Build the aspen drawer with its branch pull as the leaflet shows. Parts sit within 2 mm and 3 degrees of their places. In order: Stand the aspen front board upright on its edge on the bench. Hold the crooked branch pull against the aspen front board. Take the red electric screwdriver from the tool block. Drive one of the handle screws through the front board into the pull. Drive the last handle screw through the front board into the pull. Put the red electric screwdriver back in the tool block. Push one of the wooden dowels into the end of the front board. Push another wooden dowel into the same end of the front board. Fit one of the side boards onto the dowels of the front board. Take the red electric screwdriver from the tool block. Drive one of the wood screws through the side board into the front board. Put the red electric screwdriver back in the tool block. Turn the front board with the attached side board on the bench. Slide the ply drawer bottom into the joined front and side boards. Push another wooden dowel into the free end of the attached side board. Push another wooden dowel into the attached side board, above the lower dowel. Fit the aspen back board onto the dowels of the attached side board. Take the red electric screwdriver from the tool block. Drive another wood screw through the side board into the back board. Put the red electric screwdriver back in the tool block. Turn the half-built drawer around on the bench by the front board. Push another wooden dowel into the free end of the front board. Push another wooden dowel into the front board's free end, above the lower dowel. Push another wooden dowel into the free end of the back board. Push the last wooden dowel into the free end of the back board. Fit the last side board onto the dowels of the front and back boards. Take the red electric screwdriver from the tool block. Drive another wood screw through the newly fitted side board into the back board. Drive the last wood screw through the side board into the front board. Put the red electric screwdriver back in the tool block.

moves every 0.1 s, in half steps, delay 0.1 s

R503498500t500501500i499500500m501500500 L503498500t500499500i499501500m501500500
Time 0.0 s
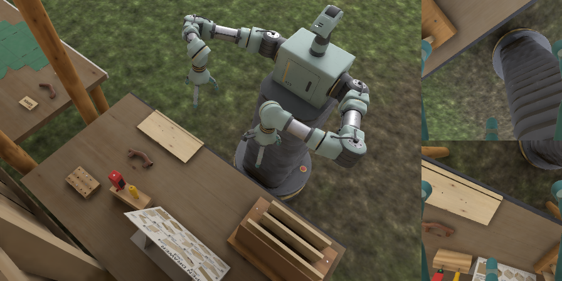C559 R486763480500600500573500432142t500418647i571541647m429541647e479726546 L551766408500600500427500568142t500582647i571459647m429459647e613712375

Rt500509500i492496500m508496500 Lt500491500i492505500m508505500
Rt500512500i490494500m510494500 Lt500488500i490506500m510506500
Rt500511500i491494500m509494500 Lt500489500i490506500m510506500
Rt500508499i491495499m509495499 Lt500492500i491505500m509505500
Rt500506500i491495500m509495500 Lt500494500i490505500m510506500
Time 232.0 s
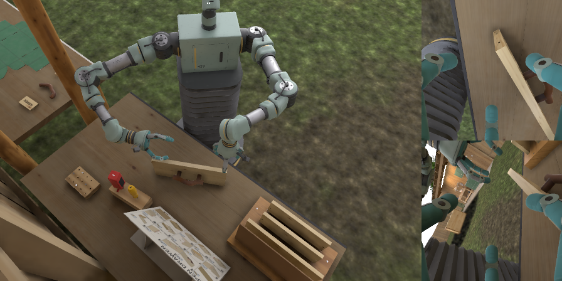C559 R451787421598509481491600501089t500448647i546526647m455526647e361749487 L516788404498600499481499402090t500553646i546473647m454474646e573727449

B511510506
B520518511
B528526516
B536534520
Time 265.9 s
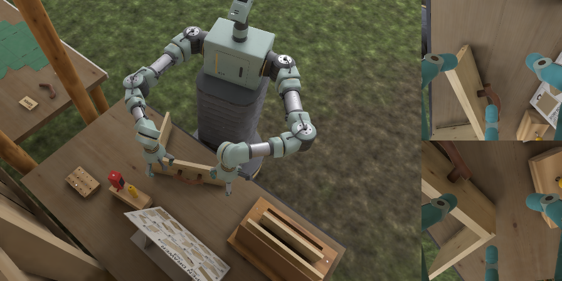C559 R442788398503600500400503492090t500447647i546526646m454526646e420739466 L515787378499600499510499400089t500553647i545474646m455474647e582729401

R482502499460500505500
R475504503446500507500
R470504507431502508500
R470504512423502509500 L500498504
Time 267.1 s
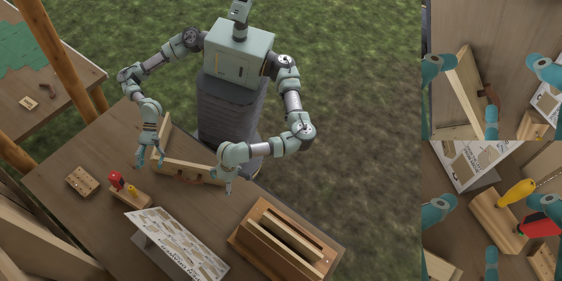C559 R428792400491552415400493506090t500447647i546526646m454526646e400773508 L514788379499600499510499400089t500553647i545474646m455474647e582730401

R399540511421520501500e579652609
R390550515427520503500e616668590
R396554519440520503500e630658563
R412552523456518505500e619624538
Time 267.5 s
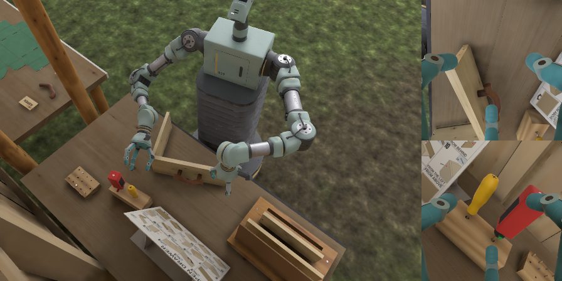C559 R414796400483515403401498517090t500447647i546526646m454526646e408793525 L514788379499600499510499400089t500553647i545474646m455474647e582730401

R440540519
R470522512487508501500
hold
hold
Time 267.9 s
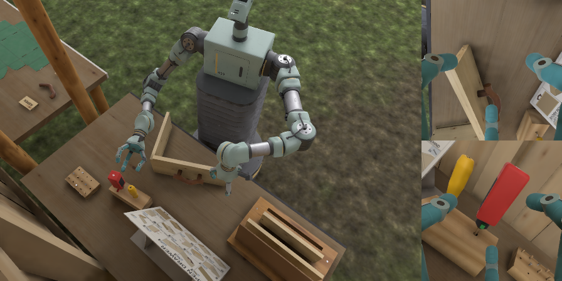C559 R405801403477500403403499523090t500447647i546526646m454526646e421808530 L514788379499600499510499400089t500553647i545474646m455474647e582730401

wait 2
R501498502
hold
R500498500
R500500500
hold
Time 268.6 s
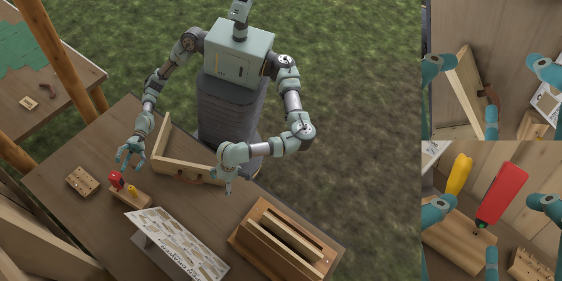C559 R404802403476500403403500524090t500447647i546526646m454526646e423809530 L514788379499600499510499400089t500553647i545474646m455474647e582730401

R501498502
hold
hold
Rt500519500i514508501m486508501
Ri514509500m489506502
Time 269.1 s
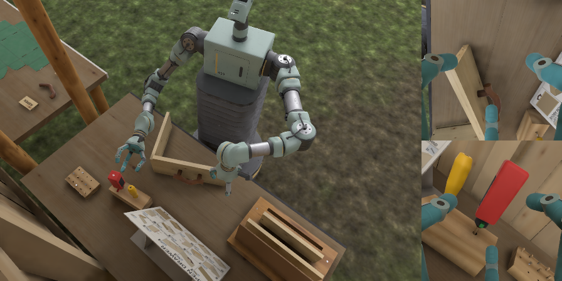C559 R404802403476500403403500524090t500447647i546526646m454526646e423809530 L514788379499600499510499400089t500553647i545474646m455474647e582730401

Ri514509500m490506502
Ri512507499m491505501
Ri511506499m490506500
Ri510506498m490506499
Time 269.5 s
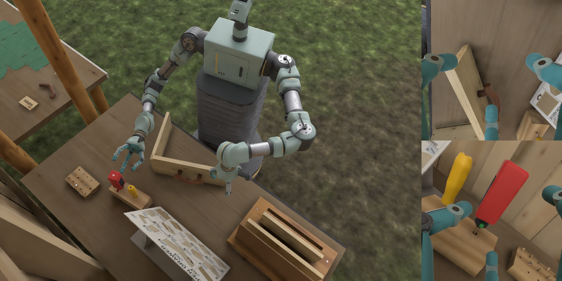C559 R404802403476500403403500524103t500465647i564537647m439535649e423809530 L514788379499600499510499400089t500553647i545474646m455474647e582730401

Ri510506497m492505498
hold
Rm497502499
hold
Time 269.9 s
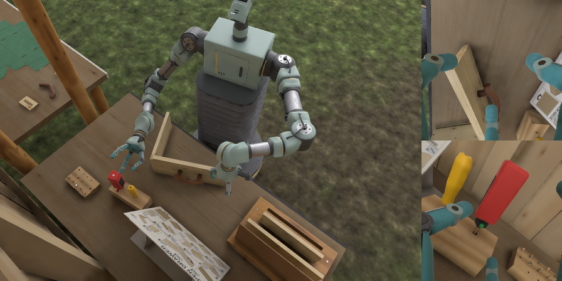C559 R404802403476500403403500524119t500466647i575544644m430541647e423809530 L514788379499600499510499400089t500553647i545474646m455474647e582730401

hold
R499496489
R496496478
R493494457
R488494441
R487494433
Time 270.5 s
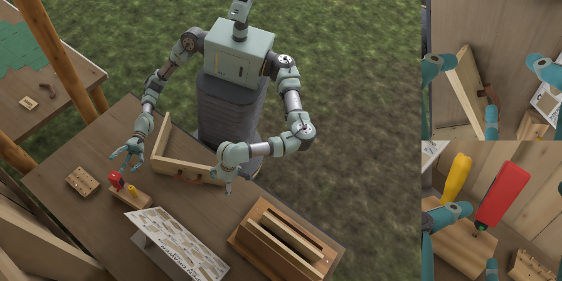C559 R404802400476500403403500524120t500466647i576544644m429541647e423809527 L514788379499600499510499400089t500553647i545474646m455474647e582730401

R486496432
R488496441
R492496453
R494496468
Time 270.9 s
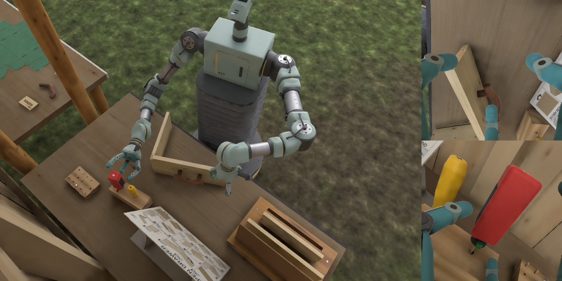C559 R401802390476499403403500524120t500466647i576544644m429541647e424807517 L514788378500600499510499400089t500553647i545474646m455474647e582730401

R495496480
hold
hold
hold
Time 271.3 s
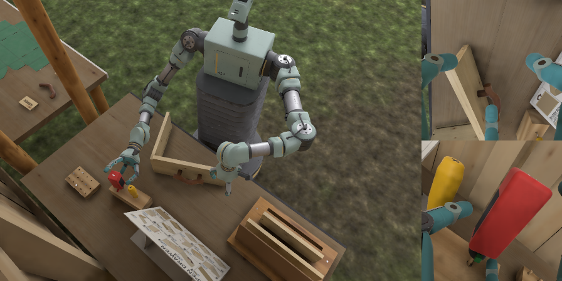C559 R400802385476500403403500524120t500466647i576544644m429541647e424806513 L514788379499600499510499400089t500553647i545474646m455474647e582730401

hold
Rt500510500i494496503m506496500
Rt500526499i486492504m513492503
Rt500536488i470483508m532481506
Rt500538479i468482506m531482504
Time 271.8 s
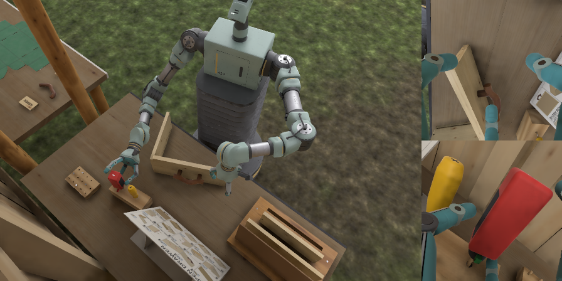C559 R400802385476500403403500524105t500475647i571541646m435538647e424806512 L514788379499600499510499400089t500553647i545474646m455474647e582730401

Rt500539465i469480504m529483502
Rt500537461i472477503m530479499
Rt500536461i476476503m529477499
Rt500533463i478473503m528475499
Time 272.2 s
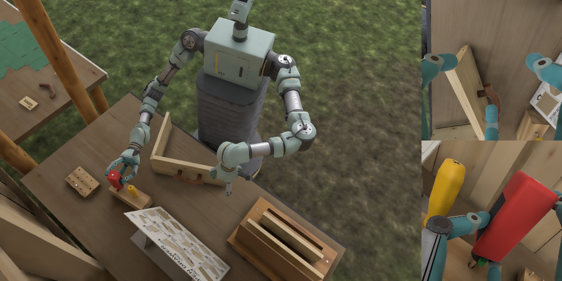C559 R401801385476499403403501524081t500491642i558544648m448536651e424806512 L515788378499600499510499401089t500553647i545474646m455474647e582730401

Rt500532466i480472504m527472499
Rt500530468m525470499
hold
hold
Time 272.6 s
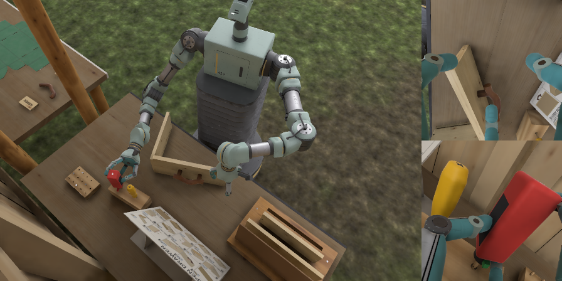C559 R401801385476499403403501524081t500493639i558545647m449539650e424806512 L515788378499600499510499400089t500553647i545474646m455474647e582730401

R497494503
R497490503
R497482503
R497472503
R499458503
R502446504
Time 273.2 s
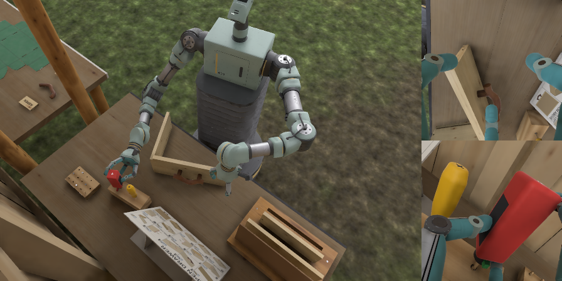C559 R400801385476500403403501524081t500493639i558545647m449539650e423805512 L514788378499600499510499400089t500553647i545474646m455474647e582730401

R502434504e463464495
R502426504e457458493
R502420504
R499418503
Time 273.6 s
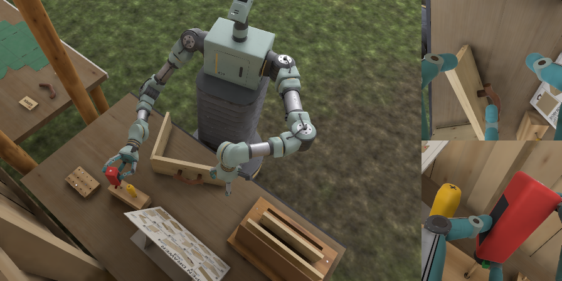C559 R400793385476500403403501524081t500493638i558545647m449539650e419802513 L514788378499600499510499400089t500553647i545474646m455474647e582730401

R492420506503502503500
R478430510505504502500
R452448520512512501500
R421470530518520501500e467462504
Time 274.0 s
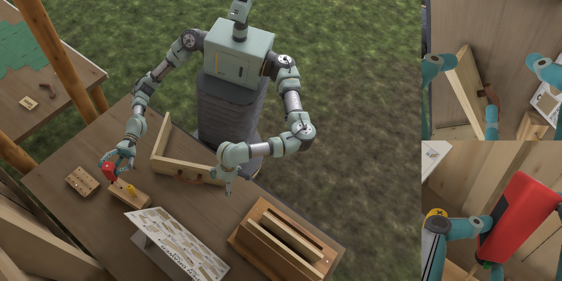C559 R399782386475500403403500525081t500494638i559545647m449541650e413795512 L514788378500600499510499400089t500553647i545474646m455474647e582730401

R392490543522532501500e475472507
R374502552522540501500e483482506
R364512558516548501500e495496504
R359514563509550505500e514518498
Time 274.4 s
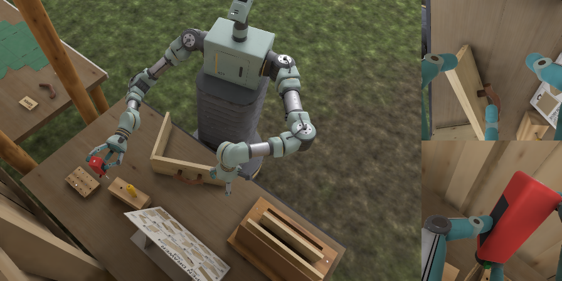C559 R385779390463510408407497537081t500494638i559545647m449541650e408790514 L514788379500600499510499400089t500553647i545474646m455474647e582730401

R358516565496548506500e532538494
R363514565486544509500e547552487
R376518561480536509500e554554484
R395520553477528508500
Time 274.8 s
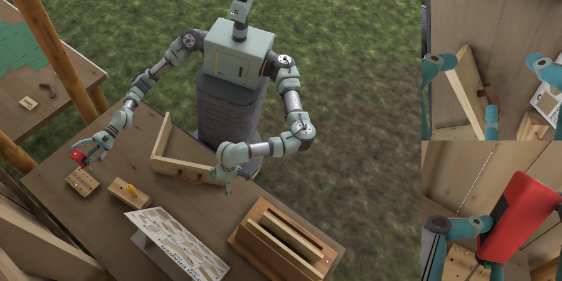C559 R363782400441510420419495559081t500494638i559545647m449541650e411794514 L514788379500600499510499400089t500553647i545474646m455474647e582730401

R427524538483518506500
R456528525489510505500
R482524513e531524481
R494518507
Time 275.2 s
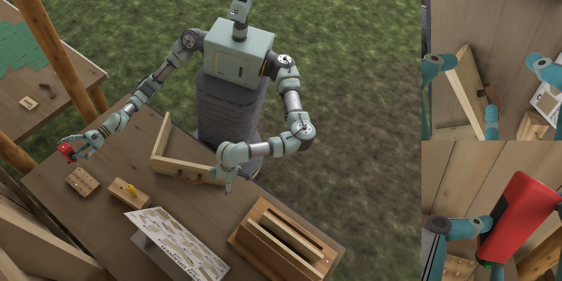C559 R349785406432500427427498568081t500494638i559545647m450541650e417800513 L514788379500600499510499400089t500553647i545474646m455474647e582730401

R502510504498502501500
hold
hold
hold
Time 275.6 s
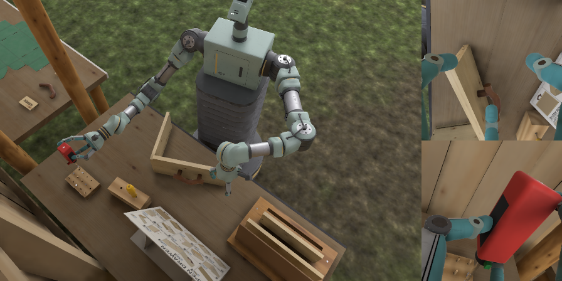C559 R348788407431499428428499569081t500494638i559545647m450541650e420803512 L514788379500600499510499400089t500553647i545474646m455474647e582730401

hold
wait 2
R505490502
hold
hold
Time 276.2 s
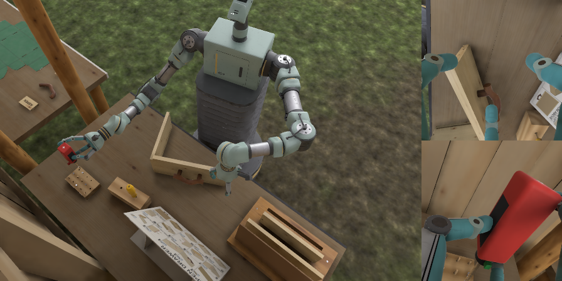C559 R348788407431499428428499569081t500494638i559545647m450541650e421803511 L514788379500600499510499400089t500553647i545474646m455474647e582730401

hold
hold
R504498498
R505502497
R507508492
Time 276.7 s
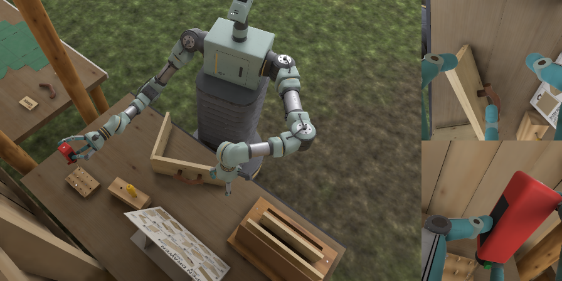C559 R348788407431499428428499569081t500494638i559545647m450541650e421803511 L514788379500600499510499400089t500553647i545474646m455474647e582730401

R508512490
R510516489
R508516490
R508514494
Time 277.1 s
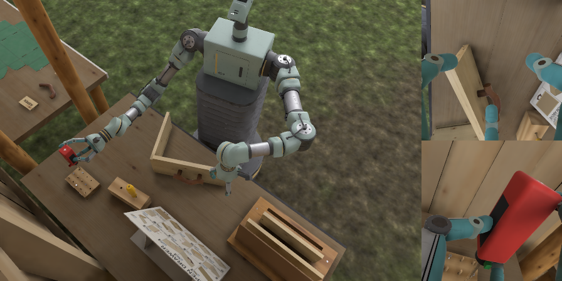C559 R349791405431499428428499569081t500494638i559545647m450541650e423804510 L514788379500600499510499400089t500553647i545474646m455474647e582730401

R505510497
R504510500
R503510501
R503506501
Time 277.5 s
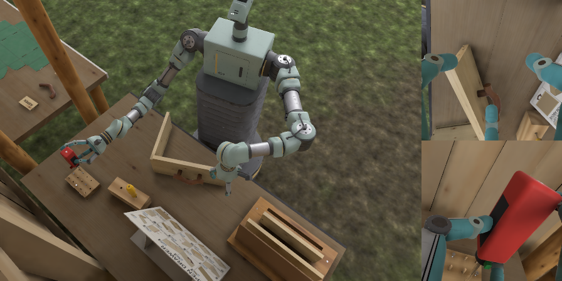C559 R349793404431499428428499569081t500494638i559545647m450541650e425805508 L514788379500600499510499400089t500553647i545474646m455474647e582730401

R501506502
hold
hold
hold
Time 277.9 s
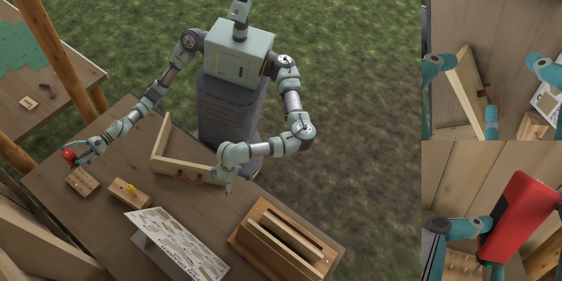C559 R350794404431499428428499569081t500494638i560544647m450542650e425805508 L514788379499600499510499400089t500553647i545474646m455474647e582730401

R501498502 L493502514500506500500
R501492502 L482508528500512500500
R502486504 L466516555500522500500
R502478504 L452524577500530500500
R502470504 L442530595500538500500
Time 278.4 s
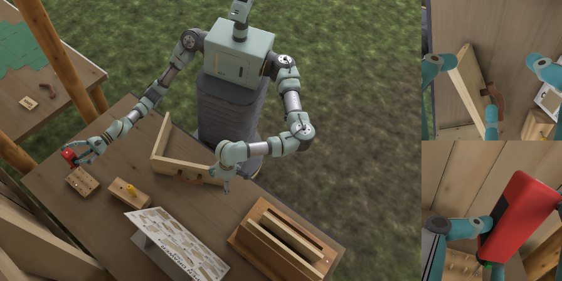C559 R349794404431499428428499569081t500494638i560544647m450542650e425805508 L512789381499600499505499400089t500553647i545474646m455474647e581730401

R503462503 L440532600502540499500
R503458503 L451528589500536500500
R503456501 L461520569500528500500
R505452502503498503500e473476504 L478512543
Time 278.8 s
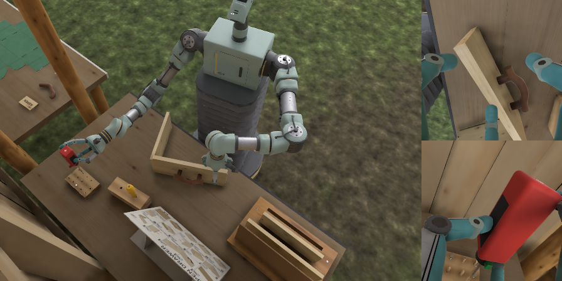C559 R349790405431499428428499569081t500494638i559544647m450542650e423804508 L504794395500600500486499401089t500553647i545474646m455474647e574733401

R507448501507498506500e468472508
R513456505517494514500
R522466505528490522500
R530480508542486534500
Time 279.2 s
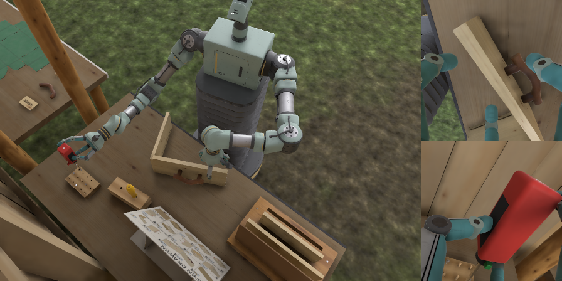C559 R350784404432500427427496568081t500494637i559544647m450542650e419801510 L500795400500600499479499402089t500553647i545474646m455474647e571734401

R535490510552482540500
R540498510559480546500
R541502512559478548500e430432550
R541504512560476549500
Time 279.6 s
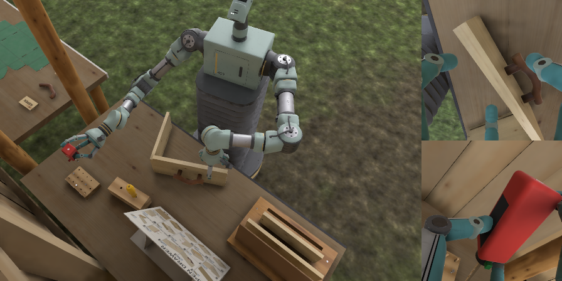C559 R354782405437505423426467558081t500494638i559544647m450542650e411795517 L500795400500600499479499402089t500553647i545474646m455474647e571734401

R542506514558474550500
R540506515559472552500
R540508515559472552500
R538506516557470551500
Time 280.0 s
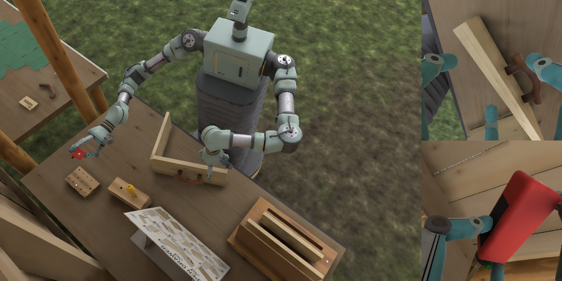C559 R360784407445514418433434534081t500494638i560544647m450542650e401784525 L500795400500600499479499402089t500553647i545474646m455474647e572734401

R536508516555468552500
R535508519553466553500
R535508519553466553500
R533508520551464554500e472428511
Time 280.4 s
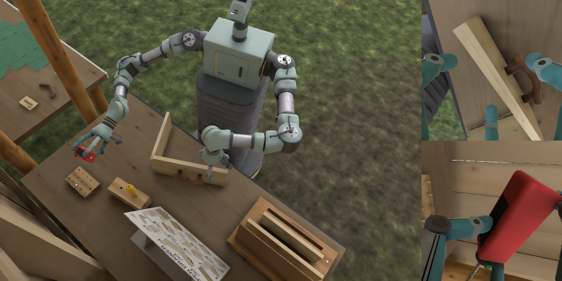C559 R366786409452525416451413502081t500494638i560544647m450542650e395773529 L500795400500600499479499402089t500553647i545474646m455474647e572734401

R533508518550462552500
R531510519548460553500
R529512520548458551500
R527512521546458552500
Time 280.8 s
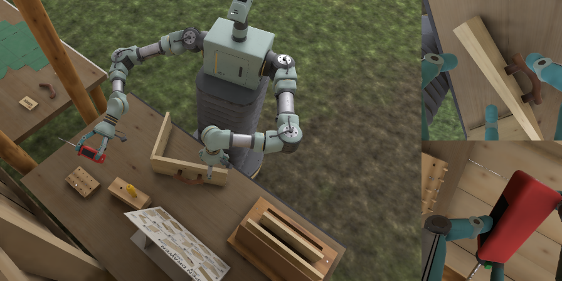C559 R371788411460535415478407471081t500494638i560544647m450542650e391763532 L500795400500600499479499402089t500553647i545474646m455474647e572734401

R524512520546456552500
R523512520544454552500
R523512520544452552500
R521514521541452551500
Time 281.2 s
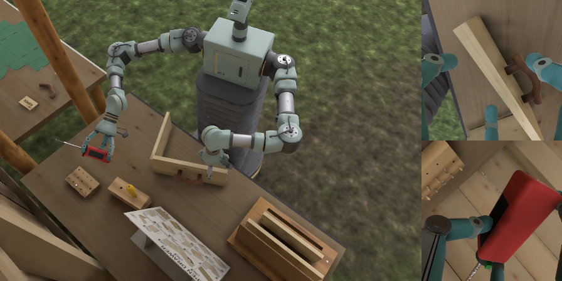C559 R374791414468546417511415449081t500494638i560544647m450542650e389755533 L500795400500600499479499402089t500553647i545474646m455474647e572734401

R518514520540450552500
R516514519539448550500
R513516518537446551500
R511516519536446549500
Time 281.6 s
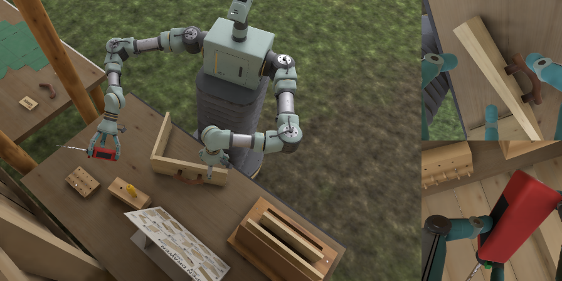C559 R377795417475556421546435440081t500494638i560544647m450542650e388749533 L500795400500600499479499402089t500553647i545474646m455474647e572734401

R511518519534444550500
R508518518532444549500e498470486
R506518517532442549500e499474483
R505518515529440548500e500478485
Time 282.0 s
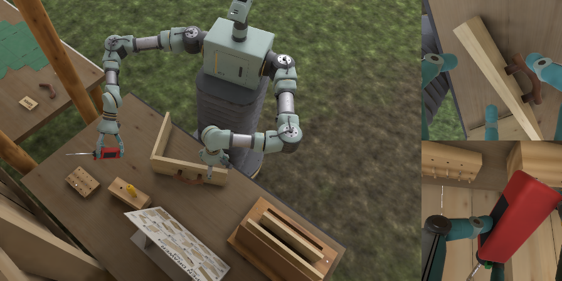C559 R378798419482564426576461448081t500494638i560544647m450542650e388745532 L500795400500600499479499402089t500553647i545474646m455474647e572734401

R502518514529440548500e500482480
R502520514526438547500
R501520513524438548500
R499520512523438549500
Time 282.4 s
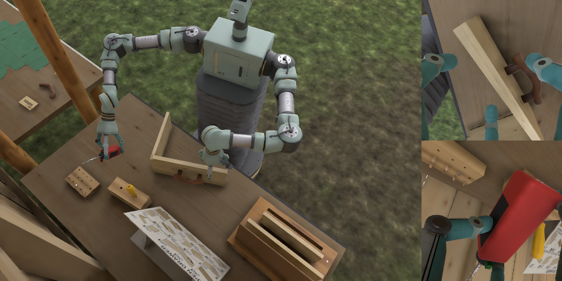C559 R378802422487572431595489470081t500494637i560544647m450542650e387742531 L500795400500600499479499402089t500553647i545474646m455474647e572734401

R500520509522438547500
R497520508520438548500
R497520508520436548500
R497520508518436549500
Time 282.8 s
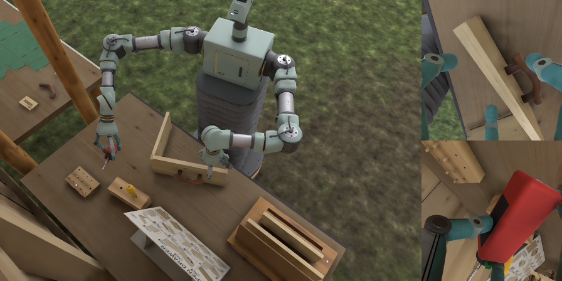C559 R378806423490576436599515502081t500494637i560544647m450542650e387741529 L500795400500600499479499402089t500553647i545474646m455474647e572734401

R494522507516436550500
R496524506515436548500
R494524505514436549500
R494522505514436549500
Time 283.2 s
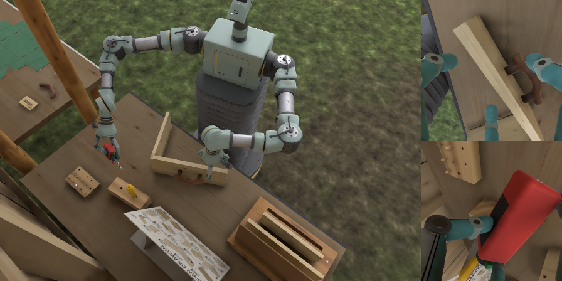C559 R377810424490580440586537535081t500494637i560544647m450542650e388742527 L500795400500600499479499402089t500553647i545474646m455474647e572734401

R494522505514436549500
R494522505512436550500e502502481
R495522504512438550500e503504483
R501518502510442546500
